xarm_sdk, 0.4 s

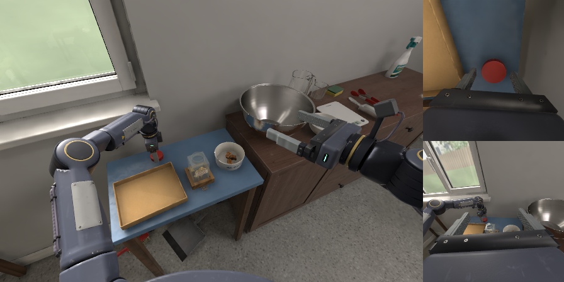R 389 -167 427, 74 66 -16, 65 -75 -8, 110. L 643 272 31, -1 0 -100, 96 28 -1, 78. Base. Camera 54 2 706, 71 1 -71, 2 -100 0
right.set_servo_cartesian([388.6, -166.8, 426.7, -153.7, -79.8, 14.9])
right.set_gripper_position(850)
left.set_servo_cartesian([643.4, 271.9, 31.0, -179.5, -0.2, 106.2])
left.set_gripper_position(600)
base.move(0.0, 0.0, 0.0)

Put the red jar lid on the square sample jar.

right.set_servo_cartesian([388.6, -167.1, 426.7, -153.7, -79.9, 15.0])
left.set_servo_cartesian([644.1, 271.6, 21.8, -180.0, -0.1, 113.7])
base.move(-0.1, 0.0, 0.0)
